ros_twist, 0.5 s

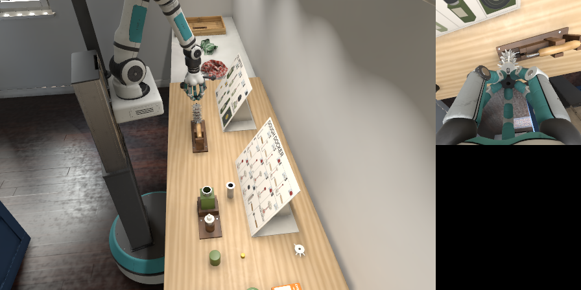R 369 127 198, 0 0 -100, -99 -13 0, 23, tips 0 -19 146, 18 -6 146, 12 16 146, -12 16 146, -20 -6 146. Base. Camera 41 -1176 1059, 24 70 -67, 94 -34 -2

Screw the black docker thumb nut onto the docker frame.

twist: {linear: {x: 0.002, y: -0.002, z: -0.023}, angular: {x: 0.00, y: 0.00, z: 0.00}}
gripper: {position: 0.008}
thumb: {thumb_x: 0.000, thumb_y: 0.000, thumb_z: 0.000}
index: {index_x: 0.002, index_y: -0.002, index_z: 0.002}
middle: {middle_x: -0.002, middle_y: 0.001, middle_z: 0.000}
ring: {ring_x: 0.000, ring_y: 0.000, ring_z: 0.000}
little: {little_x: 0.001, little_y: -0.002, little_z: -0.003}
cmd_vel: {linear: {x: 0.000, y: 0.000}, angular: {z: 0.000}}
